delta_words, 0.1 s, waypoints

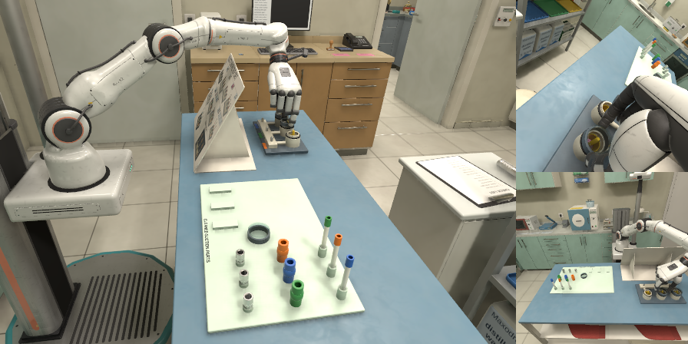R 125 464 1145, 0 100 0, 24 0 -97, 27, tips 20 33 177, 21 100 178, 9 64 89, -14 61 79, -31 60 72. Base. Camera 541, 2 52 86, 100 -4 0

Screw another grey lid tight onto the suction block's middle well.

R right 0 tipaway 0 close 14t499500500i500501500m500500500r499500500l501499501 B500500500
